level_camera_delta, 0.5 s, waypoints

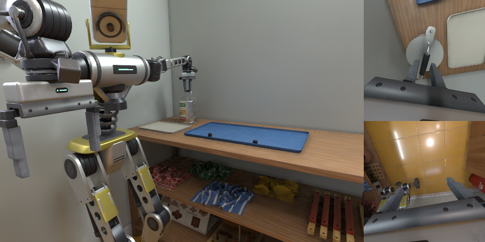R -201 120 335, 0 100 0, -52 0 -85, 110. L 39 93 1572, 1 100 0, -87 1 -49, 30. Base. Camera 332, -1 20 98, 100 4 0

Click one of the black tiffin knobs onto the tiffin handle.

R500500500 L518480422 B500500500
